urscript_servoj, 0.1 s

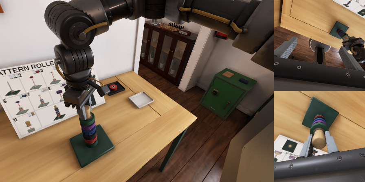R joints 98 7 -111 91 -70 8 145, 520 -65 215, 0 0 -100, -49 87 0, 30. L joints 136 8 -128 76 -74 51 150, 571 158 513, 0 0 -100, 0 -100 0, 110. Torso joints 844. Camera 205 89 582, 45 -64 -62, -76 -64 11
servoj([1.7189, 0.1190, -1.9314, 1.5969, -1.2283, 0.1374, 2.5350]) # right
rq_move(185) # right
servoj([2.3710, 0.1343, -2.2368, 1.3307, -1.2901, 0.8878, 2.6193]) # left
rq_move(0) # left
set_torso([0.844])

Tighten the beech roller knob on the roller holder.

servoj([1.7185, 0.1182, -1.9309, 1.5987, -1.2285, 0.1365, 2.5376]) # right
rq_move(150) # right
servoj([2.3717, 0.1357, -2.2359, 1.3329, -1.2902, 0.8869, 2.6202]) # left
